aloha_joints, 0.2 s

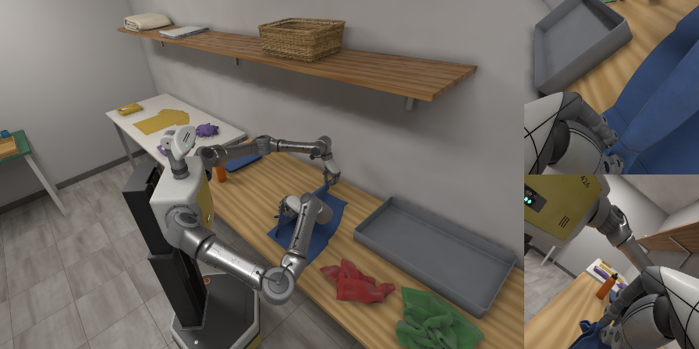R joints 62 43 -47 106 136 -73 -62, 465 6 212, -32 39 -87, -55 66 50, 0, tips 18 48 133, 25 62 136, 7 61 136, -11 55 132. L joints 57 53 -45 79 79 -77 -17, 732 342 104, -17 20 -96, -65 71 26, 2, tips 18 -44 133, 23 -62 135, 7 -62 135, -11 -57 131. Torso joints 694. Base. Camera 440 -959 1131, -5 81 -58, 100 -1 -9
[0.997, 0.923, -0.778, 1.383, 1.383, -1.343, -0.295, 0.02, 0.018, -0.044, 0.133, 0.023, -0.062, 0.135, 0.007, -0.062, 0.135, -0.011, -0.057, 0.131, 1.086, 0.756, -0.826, 1.854, 2.380, -1.266, -1.081, 0.00, 0.018, 0.048, 0.133, 0.025, 0.062, 0.136, 0.007, 0.061, 0.136, -0.011, 0.055, 0.132, 0.694, 0.000, 0.000, 0.000]

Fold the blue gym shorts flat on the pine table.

[1.009, 0.892, -0.794, 1.348, 1.366, -1.341, -0.298, 0.00, 0.021, -0.071, 0.120, 0.022, -0.045, 0.128, 0.006, -0.054, 0.131, -0.011, -0.057, 0.131, 1.045, 0.759, -0.813, 1.792, 2.390, -1.323, -1.149, 0.00, 0.021, 0.075, 0.119, 0.022, 0.042, 0.128, 0.006, 0.050, 0.131, -0.011, 0.054, 0.132, 0.694, 0.000, 0.000, 0.000]
